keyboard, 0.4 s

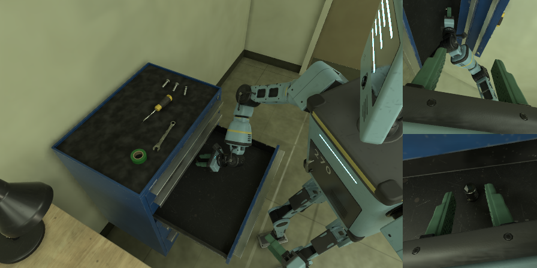R -8 1117 733, -81 50 32, 37 0 93, 41. L 223 858 242, -50 27 82, -28 -95 15, 63. Camera 1152, 0 77 63, 100 0 0

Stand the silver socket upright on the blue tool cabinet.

R> a16 f14 w9
